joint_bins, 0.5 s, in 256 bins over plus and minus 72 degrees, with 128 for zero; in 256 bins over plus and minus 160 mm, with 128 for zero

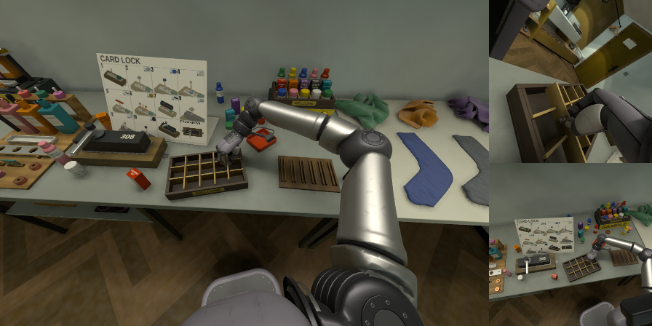R joints 100 40 77 82 -36 -75 -82, 475 -38 51, -7 14 -99, -41 90 16, 0, tips 16 35 103, 14 46 105, 4 41 104, -8 32 49. Torso joints 627. Base. Head -13 52. Camera 124 -18 493, 60 -13 -78, -22 -98 0

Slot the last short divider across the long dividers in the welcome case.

127 128 127 128 127 130 127 0 128 128 128 128 128 128 128 128 128 128 128 128 128 128 128 128 128 128
